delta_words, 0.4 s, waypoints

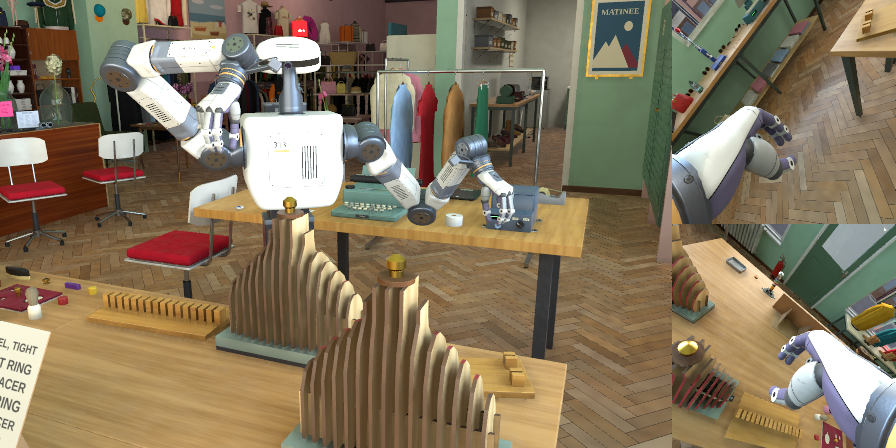R -248 166 1318, 0 100 -1, -42 0 -91, 44, tips 15 17 124, 24 76 125, 6 76 125, -10 40 66, -21 39 60. L 451 431 1658, 0 100 0, -65 0 76, 23, tips 15 -28 124, 23 -66 126, 6 -66 125, -10 -40 66, -22 -39 60. Base. Camera 637, 0 26 97, 100 1 0

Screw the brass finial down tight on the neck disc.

done
